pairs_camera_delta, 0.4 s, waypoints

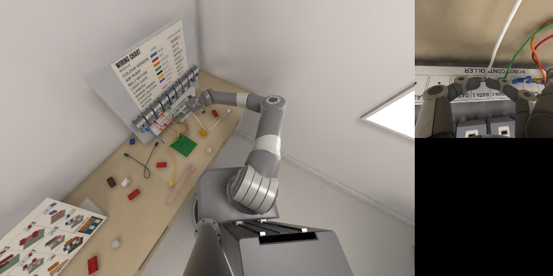R -175 -232 1078, -66 11 74, -43 76 -49, 9, tips 0 -19 159, 30 126 156, 0 13 161, -30 126 155. Base. Head -4 62. Camera 922, 0 -47 -88

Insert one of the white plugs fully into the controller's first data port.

position x=-2 y=-1 z=+2 rotation rx=-0.2 ry=-0.2 rz=+0.1 grip=-9 thumb thumb_x=+0 thumb_y=+10 thumb_z=-5 index index_x=+0 index_y=+0 index_z=+0 middle middle_x=+0 middle_y=-15 middle_z=-9 ring ring_x=+0 ring_y=-1 ring_z=+1 | base forward=+0 left=+0 turn_left=+0.0 | head pan=+0.1 tilt=+0.0
